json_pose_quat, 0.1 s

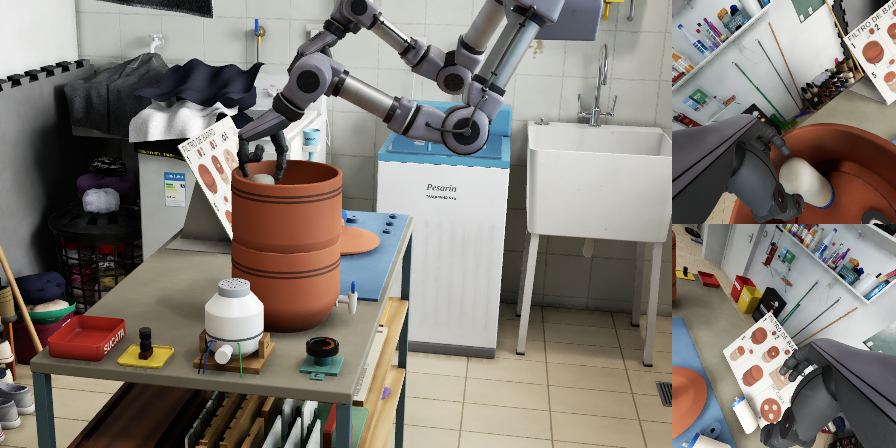R 531 -350 385, -1 0 -100, 94 34 -1, 67, tips 15 6 124, 24 87 126, 5 87 125, -11 40 66, -27 38 59. L 583 298 305, -1 -1 -100, -99 16 0, 34, tips 15 -13 124, 23 -80 126, 5 -44 70, -11 -40 63, -27 -38 58. Base. Camera 344 2094 754, 5 -96 -29, -100 -5 2
{"right": {"position": [0.531, -0.350, 0.385], "rotation": [0.001, -0.575, -0.818, 0.003], "gripper": 0.067, "thumb": [0.015, 0.006, 0.124], "index": [0.024, 0.087, 0.126], "middle": [0.005, 0.087, 0.125], "ring": [-0.011, 0.040, 0.066], "little": [-0.027, 0.038, 0.059]}, "left": {"position": [0.583, 0.298, 0.305], "rotation": [0.005, 0.647, -0.762, 0.002], "gripper": 0.034, "thumb": [0.015, -0.013, 0.124], "index": [0.023, -0.080, 0.126], "middle": [0.005, -0.044, 0.070], "ring": [-0.011, -0.040, 0.063], "little": [-0.027, -0.038, 0.058]}, "base": [0.000, 0.000, 0.000]}

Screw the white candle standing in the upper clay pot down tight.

{"right": {"gripper": 0.066, "index": [0.024, 0.088, 0.126], "ring": [-0.012, 0.041, 0.065], "little": [-0.027, 0.037, 0.059]}, "left": {"position": [0.581, 0.300, 0.304], "rotation": [0.000, 0.817, -0.577, -0.002], "thumb": [0.014, -0.012, 0.124], "index": [0.023, -0.079, 0.126], "middle": [0.005, -0.044, 0.074], "ring": [-0.012, -0.040, 0.065], "little": [-0.027, -0.038, 0.059]}}
